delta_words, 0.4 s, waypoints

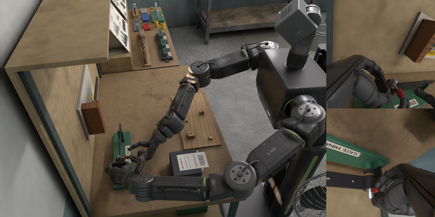R -161 819 658, -99 1 -15, 9 82 -57, 17, tips 12 24 104, 20 54 105, 6 54 105, -9 34 53, -18 33 47. L -200 825 612, -7 50 86, 100 0 8, 41, tips 12 -13 104, 18 -65 105, 4 -69 105, -11 -54 101, -23 -59 92. Base. Camera 941, -3 67 74, 100 4 0

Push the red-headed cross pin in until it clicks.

R left 9 up 1 near 1 tipaway 0t500500500i500500500m499500501r500500502l500500502 L right 1 down 1 tipaway 0 close 15t505456481i499528491m500522495r500499501l500500500 B500500500
